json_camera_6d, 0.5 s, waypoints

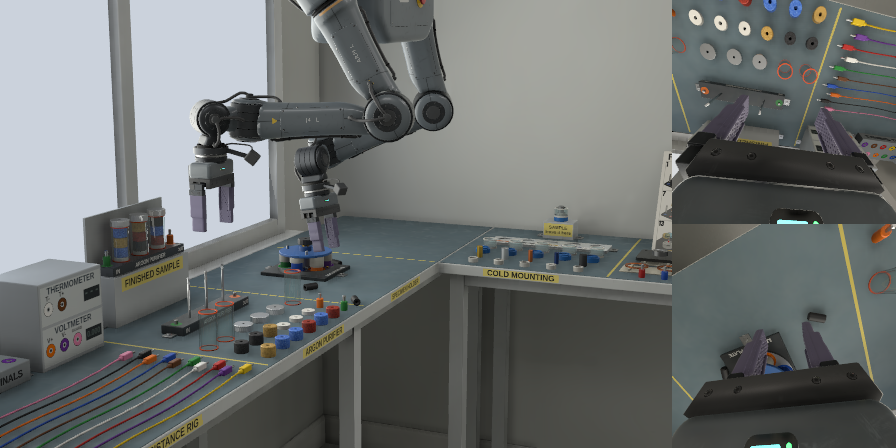R -24 51 2658, 17 98 7, -60 16 -78, 50. L -248 -6 2198, 1 98 19, -42 18 -89, 94. Base. Camera 662, -1 -98 -19
{"right": {"position": [-0.024, 0.051, 2.658], "rotation": [0.779, -0.088, -0.621, -0.605, 0.159, -0.780], "gripper": 0.050}, "left": {"position": [-0.248, -0.006, 2.198], "rotation": [0.909, 0.073, -0.411, -0.418, 0.178, -0.891], "gripper": 0.094}, "base": [0.000, 0.000, 0.000]}

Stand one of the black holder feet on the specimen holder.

{"right": {"position": [0.029, 0.112, 2.535], "rotation": [0.312, -0.203, -0.928, -0.941, 0.072, -0.331], "gripper": 0.050}, "left": {"position": [-0.248, -0.006, 2.198], "rotation": [0.909, 0.073, -0.411, -0.418, 0.179, -0.891], "gripper": 0.094}, "base": [0.000, 0.000, 0.000]}
